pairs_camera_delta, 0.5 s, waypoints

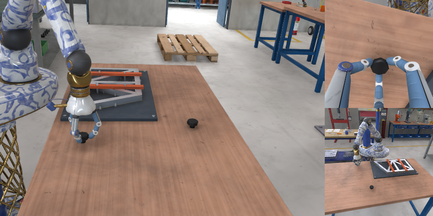R -264 92 1113, -5 91 42, 22 -40 89, 36, tips 0 -24 145, 24 14 146, -22 13 146. Base. Camera 604, 6 -91 -42

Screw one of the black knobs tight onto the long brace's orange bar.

position x=+0 y=-73 z=+13 rotation rx=+0.5 ry=-9.6 rz=-4.1 grip=-15 thumb thumb_x=+0 thumb_y=+32 thumb_z=-18 index index_x=-40 index_y=-23 index_z=-30 middle middle_x=+38 middle_y=-22 middle_z=-29 | base forward=+0 left=+0 turn_left=+0.0
